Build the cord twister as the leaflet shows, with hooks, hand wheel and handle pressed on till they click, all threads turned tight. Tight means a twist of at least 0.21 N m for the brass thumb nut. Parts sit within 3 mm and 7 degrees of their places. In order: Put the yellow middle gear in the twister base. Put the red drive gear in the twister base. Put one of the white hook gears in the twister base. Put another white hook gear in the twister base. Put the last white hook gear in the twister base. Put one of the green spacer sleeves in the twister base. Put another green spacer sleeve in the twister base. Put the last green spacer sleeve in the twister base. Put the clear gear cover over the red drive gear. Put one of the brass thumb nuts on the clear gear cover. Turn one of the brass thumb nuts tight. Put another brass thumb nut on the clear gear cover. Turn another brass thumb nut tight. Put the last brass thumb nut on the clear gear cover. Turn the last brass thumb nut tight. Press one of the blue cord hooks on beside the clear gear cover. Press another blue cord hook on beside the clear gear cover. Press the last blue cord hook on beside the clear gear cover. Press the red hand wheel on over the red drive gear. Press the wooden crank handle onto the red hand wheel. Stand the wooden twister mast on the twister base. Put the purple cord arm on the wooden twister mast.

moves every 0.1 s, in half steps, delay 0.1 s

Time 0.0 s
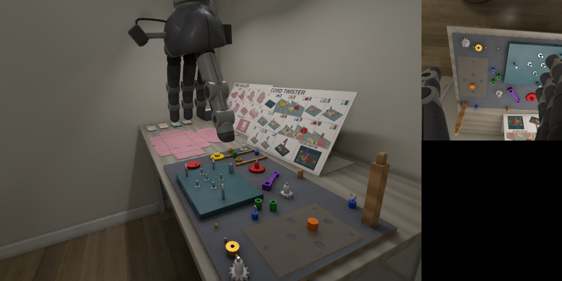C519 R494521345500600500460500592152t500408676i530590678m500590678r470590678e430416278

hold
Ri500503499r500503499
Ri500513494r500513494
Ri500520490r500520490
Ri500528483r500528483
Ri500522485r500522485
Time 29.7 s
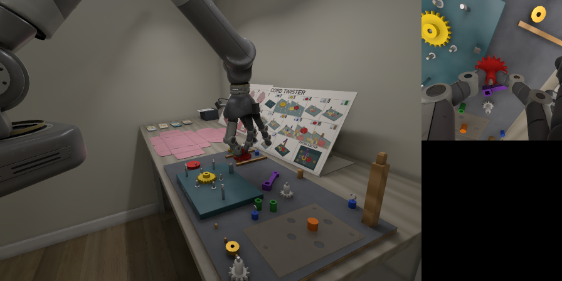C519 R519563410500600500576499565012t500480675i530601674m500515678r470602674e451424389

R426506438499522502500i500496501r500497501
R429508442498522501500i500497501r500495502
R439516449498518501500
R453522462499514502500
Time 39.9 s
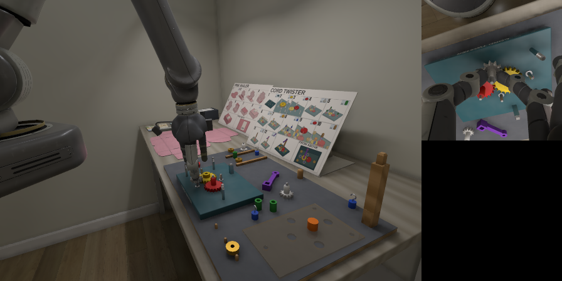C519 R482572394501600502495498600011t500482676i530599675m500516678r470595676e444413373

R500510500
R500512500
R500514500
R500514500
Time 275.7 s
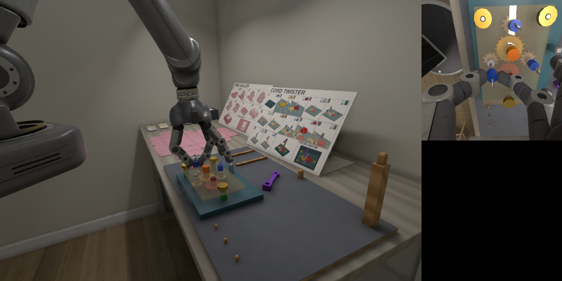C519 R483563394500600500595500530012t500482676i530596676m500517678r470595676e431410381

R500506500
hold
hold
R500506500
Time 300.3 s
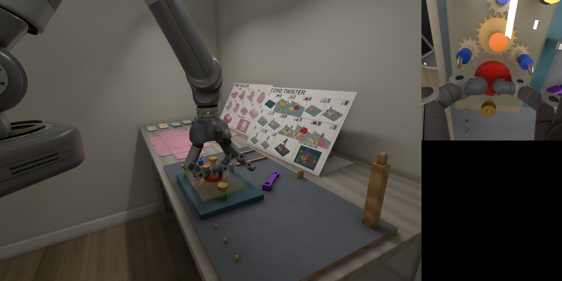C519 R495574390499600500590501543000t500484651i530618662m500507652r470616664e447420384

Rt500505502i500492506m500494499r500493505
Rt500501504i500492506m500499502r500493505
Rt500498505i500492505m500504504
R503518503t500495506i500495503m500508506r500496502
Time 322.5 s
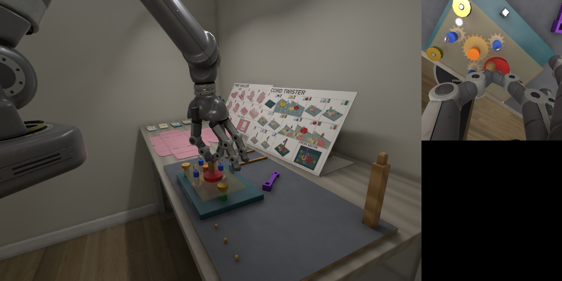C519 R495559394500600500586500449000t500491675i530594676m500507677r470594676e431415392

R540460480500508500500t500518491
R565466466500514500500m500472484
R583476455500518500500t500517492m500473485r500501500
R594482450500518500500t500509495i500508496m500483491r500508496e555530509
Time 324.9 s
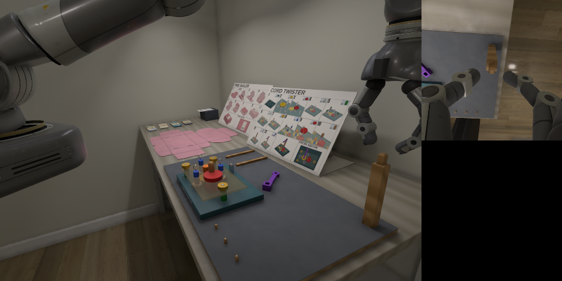C519 R584539349500600500540500408035t500470676i530623658m500528678r470625657e487459368

R499526498502504499500
R497542497502504499500
R498550499500504500500
R498554501
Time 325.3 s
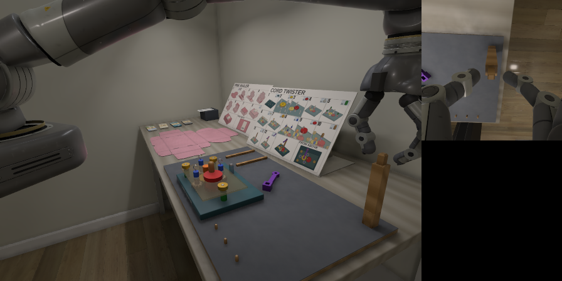C519 R583546349500600501537501407035t500470676i530623658m500528678r470625657e488460368

R500552500t500504500m500496500
R500542500t500511500m500489500
R499530498t500502500m500499500
R500516500t500504499i500500499m500494498r500498502
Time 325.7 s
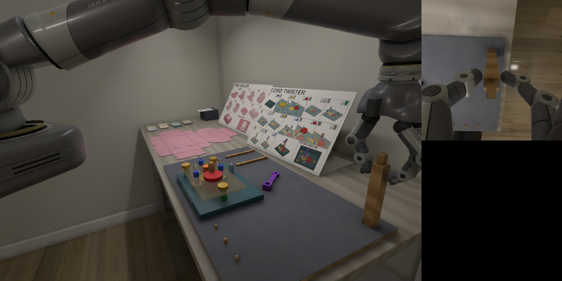C519 R583556349500600500537500407024t500475676i530623658m500522678r470625657e489465369

Rt500503500i500501498m500497500r500500499
hold
Rt500504500m500498501r500501499
R500498500t500501500i500505496m500497499r500502498
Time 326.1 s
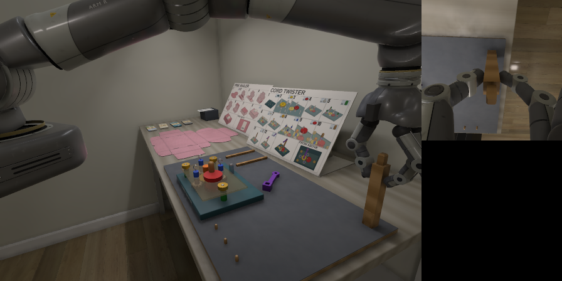C519 R583558349500600500537500407020t500477676i530619662m500520678r470621660e490465369

R500490500t500505498i500502498m500490496r500500499
R500480500t500509496i500497502m500484493r500495504
R500474500t500510496i500493506r500493505
R500472500t500511496i500493505m500484494r500494504
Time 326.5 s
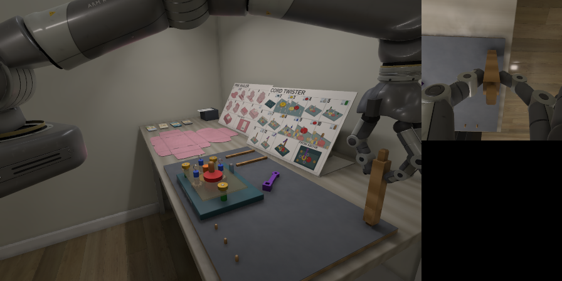C519 R583555349500600500537500407017t500478675i530616665m500519677r470615665e489464369

R500472500t500510497i500496503r500496503
R496472501i500497502
R488480510i500495503r500501499
R477486521i500497502e482476530
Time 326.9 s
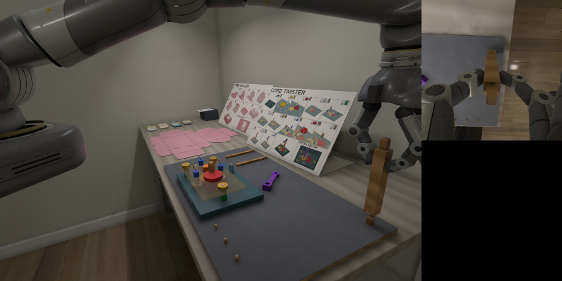C519 R583549349500600500537500407016t500479675i530610669m500519677r470608670e488462369

R459488537i500496502
R442490552i500496502
R431488562
R422490569i500496502
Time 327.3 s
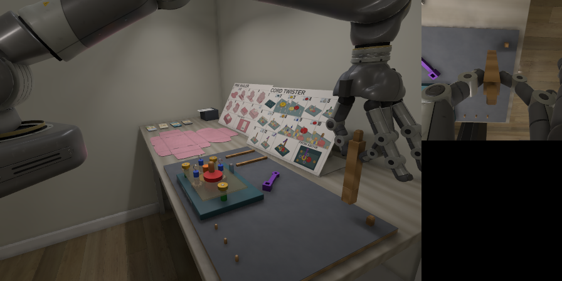C519 R573547358501600501537500407016t500479675i530604672m500519677r470603673e481453378

R419490574i500495502
R419488574
R419488572i500495502r500505497
R419488572501498502500i500495502e430460545
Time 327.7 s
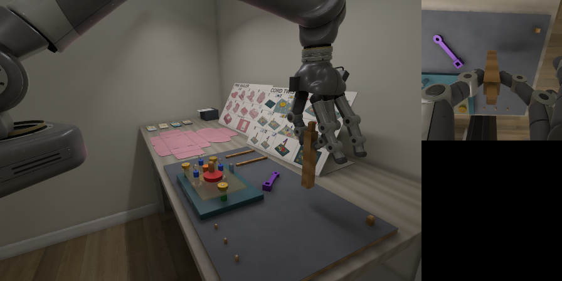C519 R555545374501600501537500407016t500479675i530599674m500519677r470603673e466440390

R417490574e429464542
R420490575e428464533
R421490573
R421488571
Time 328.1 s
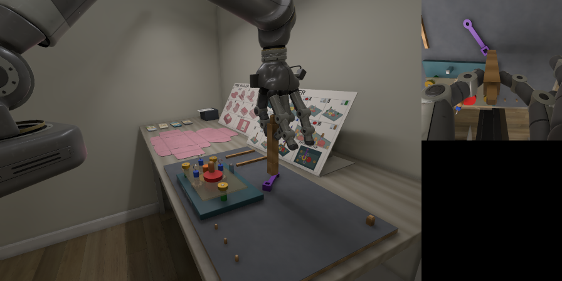C519 R537542390501600501537501407016t500479675i530595676m500519677r470608671e450430399

R419488574
R421490571
R429492562
R442496552
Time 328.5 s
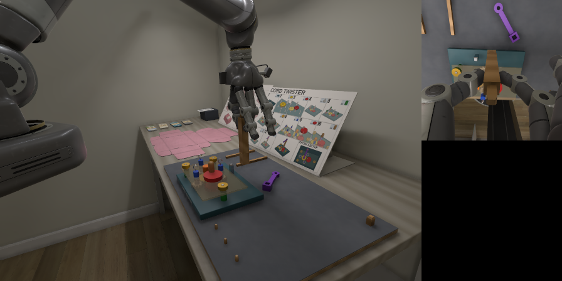C519 R519540405501600501537500407016t500479675i530595676m500519677r470608670e434423403

R463504536
R479514521
R492510509
hold
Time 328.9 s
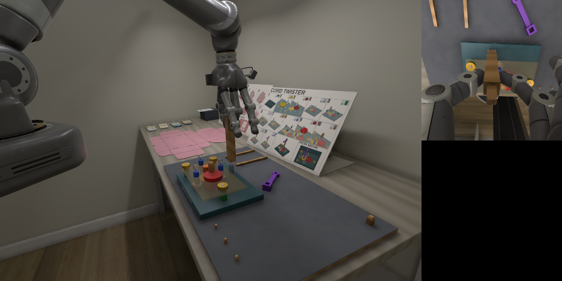C519 R511542412500600501537500407016t500479675i530595676m500519677r470608670e426422404

R499500498
R500500500
hold
R500506500498500501500
R499514498
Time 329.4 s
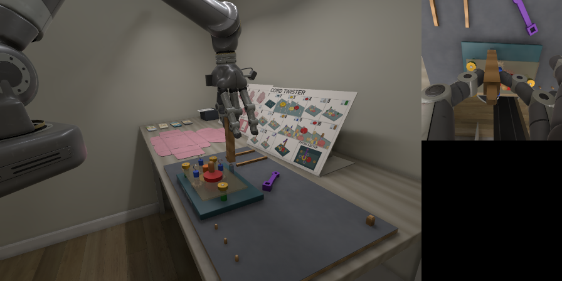C519 R511542412500600501537501407016t500479675i530595676m500519677r470608670e426422405

R500516500
R500512500
R500514500
R500518500
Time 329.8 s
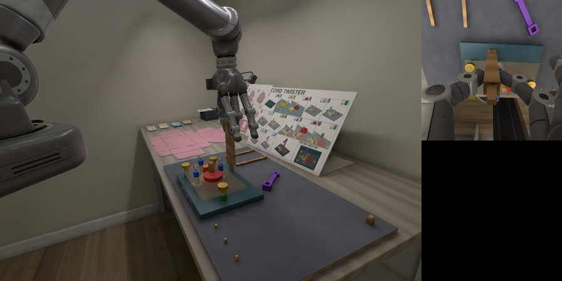C519 R511545412500600500537500407016t500479675i530595676m500519677r470608670e427423406

R500524500
R500528500
R500526500
R500522500
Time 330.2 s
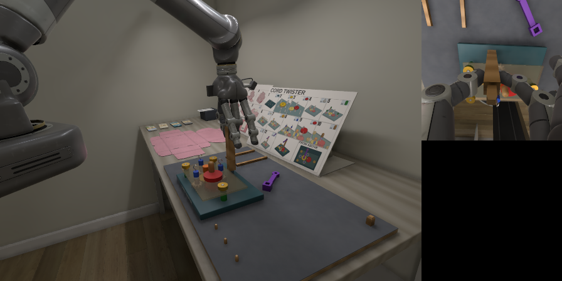C519 R511550412500600500538500407016t500479675i530595676m500519677r470608670e429426408

R500514500
hold
hold
hold
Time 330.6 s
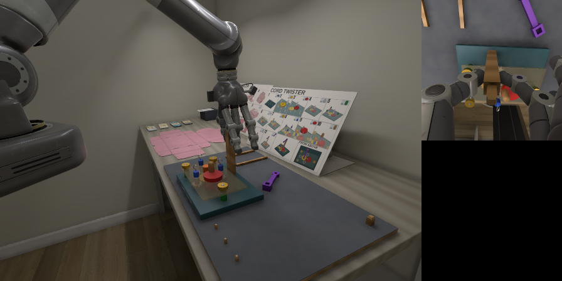C519 R511553412500600500538500407016t500479675i530595676m500519677r470608670e431427409

Rt500505498m500492497
Rt500499500m500499500
Rt500498500m500501500
Rt500497500m500503500
Rt500497500m500504500
Rt500494500i500509496m500506500r500505497
Ri500519490m500506500r500511492
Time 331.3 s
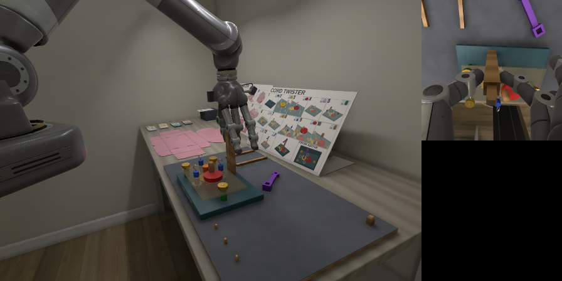C519 R511553412500600500537500407024t500475675i530595676m500523677r470608670e430427409

Ri500520489
Rt500498500i500516489r500506495
Ri500511491m500501501r500505496
R500494500i500505496m500500501r500508493
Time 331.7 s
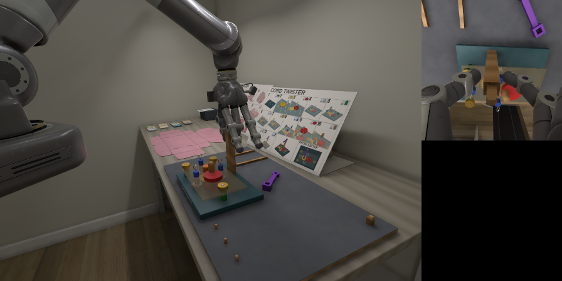C519 R511553412500600500537500407033t500471675i530616664m500528677r470616665e430427409

R500486500i500506495
R500470500r500505496
R500456500i500505496r500504496
R499438498i500505496
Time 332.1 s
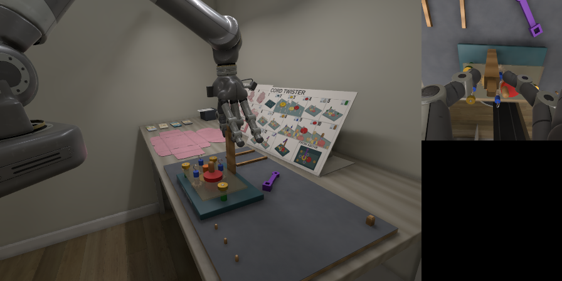C519 R511548412500600500537500407034t500471676i530619662m500528678r470622659e429425408

R501422498i500505496r500502498
R505420494499494502500
R515432487499488502500
R527458480501482502500
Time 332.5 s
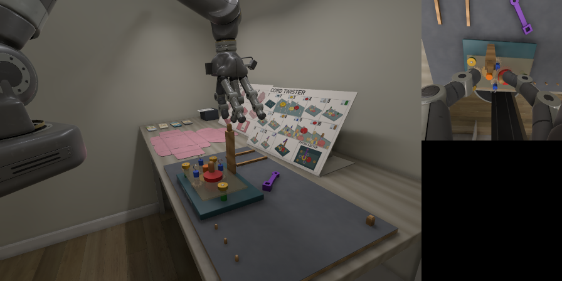C519 R512532411500600500540500408034t500471676i530624658m500528678r470625657e425419402

R536490473500476500500
R540520467500470500500
R546542464500466500500
R551560460500464500500
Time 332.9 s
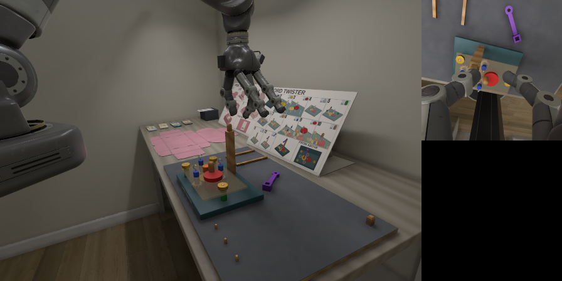C519 R520532405499600500558500418034t500471676i530624657m500528678r470625657e430419398

R551570460500464500500
R547580461501466498500
R542588465501470498500
R533594472501476498500e560550505
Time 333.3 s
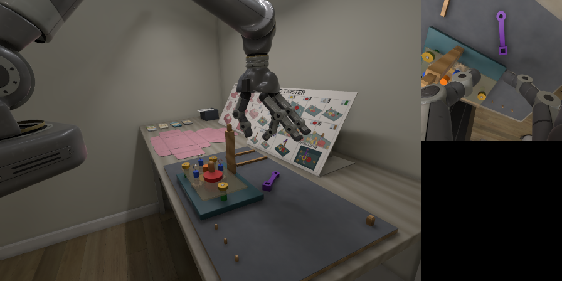C519 R531548396499600500578501437034t500471676i530625657m500528678r470625657e445426397

R527598480501480498500e554552507
R517594487499488498500e547548505
R508584491499494498500e537542506
R503566497
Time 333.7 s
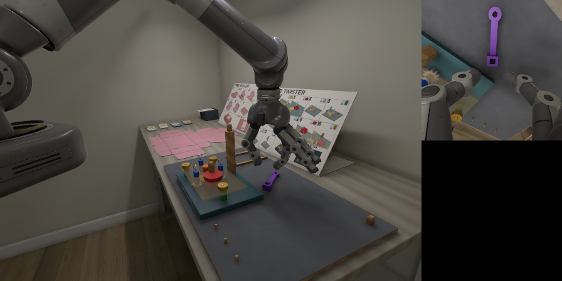C519 R536569392499600500585501447034t500471676i530625657m500528678r470625657e458437398

R501544502
R498524501
R498510501
hold
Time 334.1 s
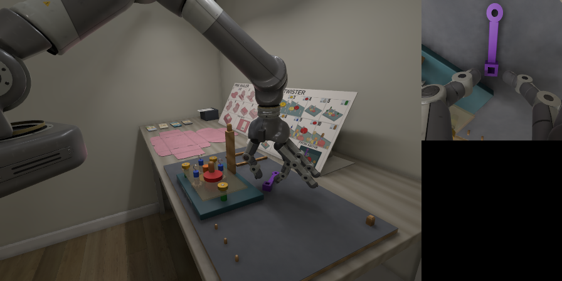C519 R536578392500600500585500448034t500471676i530625657m500528678r470625657e463443400

hold
R500512500
R500526500t500503501m500495500
R502532499t500511501m500489500
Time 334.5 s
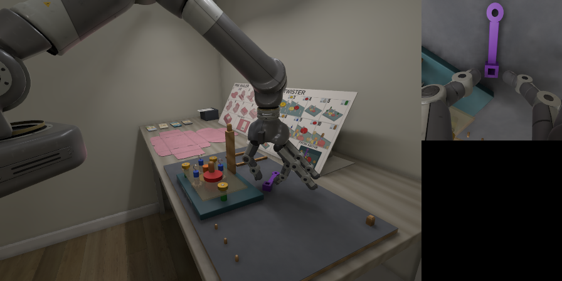C519 R536579392500600500585500448033t500471676i530625657m500527678r470625657e463444400

R502528499502500499500t500503499i500499501m500494498r500499501
R498516501t500503500i500500499m500497500r500500501
R498506501t500504499i500499500m500495499
Rt500510497i500496504m500487496r500496503
